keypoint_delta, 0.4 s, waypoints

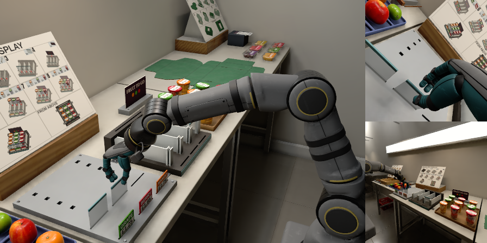R -151 526 729, 0 100 0, -91 0 40, 17, tips 13 25 105, 17 54 105, 4 54 106. Base. Camera 1401, 1 45 89, 100 -2 0

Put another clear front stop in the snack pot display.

R500532500485501507514501494t500508499i500492500m500492499 B500500500
